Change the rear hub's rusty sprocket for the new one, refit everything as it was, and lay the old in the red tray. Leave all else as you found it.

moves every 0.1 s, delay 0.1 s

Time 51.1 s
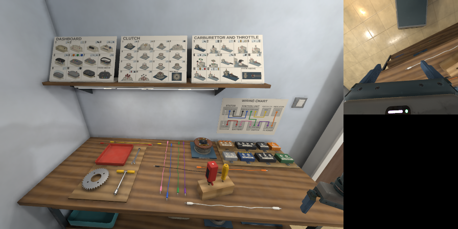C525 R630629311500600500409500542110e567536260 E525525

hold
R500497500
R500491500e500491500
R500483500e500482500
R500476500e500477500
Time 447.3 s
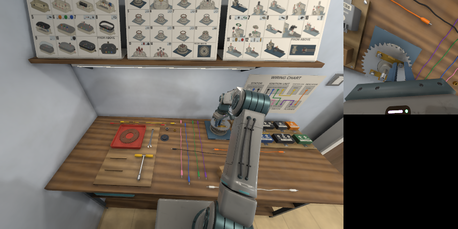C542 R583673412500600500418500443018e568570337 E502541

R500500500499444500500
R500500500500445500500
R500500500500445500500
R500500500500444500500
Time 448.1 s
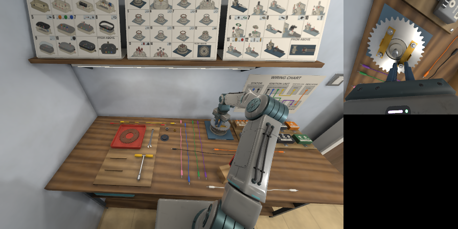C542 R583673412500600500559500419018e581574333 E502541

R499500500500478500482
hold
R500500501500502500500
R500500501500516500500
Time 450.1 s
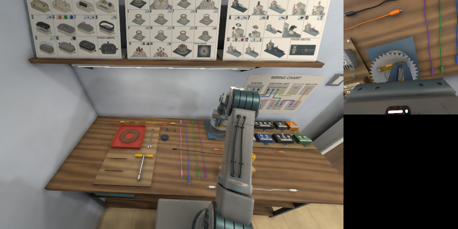C542 R583673412500600500405500532012e560570339 E502541

R500500500500555499500
R500500500500556500500
R500500500500556500500
R500500500500556499500
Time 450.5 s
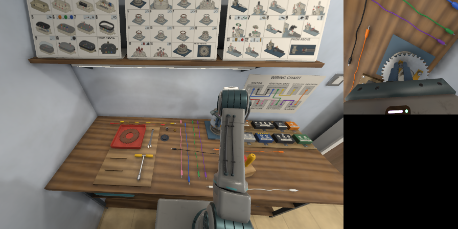C542 R583673412500600500459500591012e553571341 E502541

R500500500500556499500
R500500501500556499500
R500500501500555500500
R500500501501555500500
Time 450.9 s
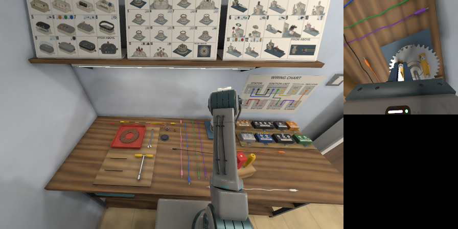C542 R583673412500600500531500595012e546573343 E502541

R500500501501552499500
R500500501500533499500
R500500501500512500500
hold
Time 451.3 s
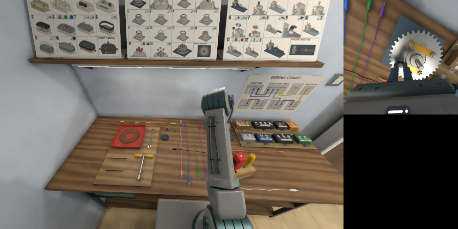C542 R583673412500600500589500545012e541575345 E502541

hold
R500500501500497500510
R500500501500493500506
R500501500500484500500
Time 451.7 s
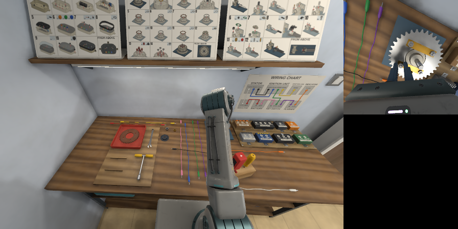C542 R583673412500600500590500544014e541575345 E502541

R501500499500473500500
R500500499500459500500
R501500500500449500500
R500500500500445500500
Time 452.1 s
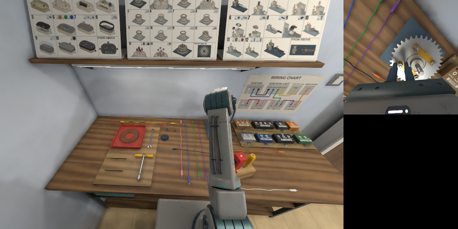C542 R583673412500600500573500569018e544574344 E502541

R500499500500444500500
R500500499500444501500
R500500500500444501500
R500500500500444500500
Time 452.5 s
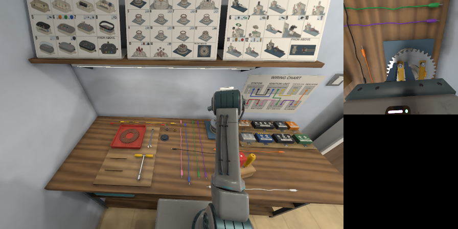C542 R583673412500600500500500600018e551571342 E502541

R500499500500444500500
R500500500500444500500
R501500500500445500500
R500500499499445500500
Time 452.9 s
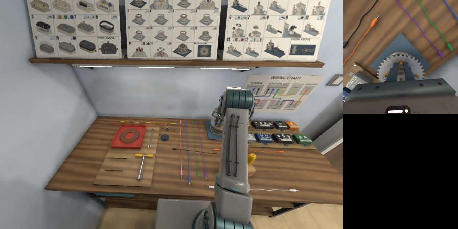C542 R583673412500600501420500559018e558570340 E502541

R499500499499444500500
R499500500500444500500
R500500500500444500500
R500500500500444500500
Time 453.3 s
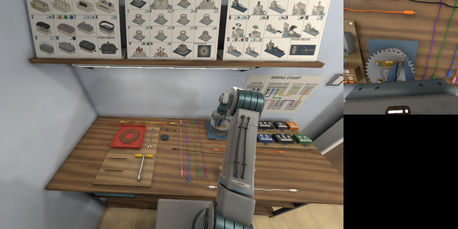C542 R583673412500600500402500481018e564570338 E502541

R500500500499444500500
R500500500499445500500
R500500500500445501500
R500500500500444501500
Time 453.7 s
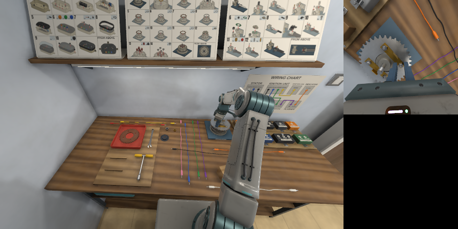C542 R583673412500600500447500415018e571571336 E502541

R500500500500444500500
R500500500500444500500
R500500500500446500500
R500500500500454500500
